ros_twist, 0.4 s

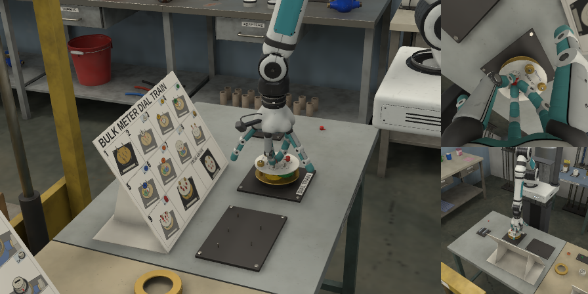R 419 102 88, 0 0 -100, 3 -100 0, 9, tips 0 -11 147, 96 -31 142, 7 11 146, -8 11 147, -103 -33 138. Base. Camera -23 1389 852, 37 -80 -47, -92 -40 -4

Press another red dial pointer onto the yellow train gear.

twist: {linear: {x: 0.000, y: 0.001, z: -0.020}, angular: {x: 0.00, y: 0.00, z: 0.00}}
gripper: {position: 0.000}
thumb: {thumb_x: 0.000, thumb_y: 0.000, thumb_z: 0.000}
index: {index_x: 0.000, index_y: 0.000, index_z: 0.000}
middle: {middle_x: 0.000, middle_y: 0.000, middle_z: 0.000}
ring: {ring_x: 0.000, ring_y: 0.000, ring_z: 0.000}
little: {little_x: 0.000, little_y: 0.000, little_z: 0.000}
cmd_vel: {linear: {x: 0.000, y: 0.000}, angular: {z: 0.000}}
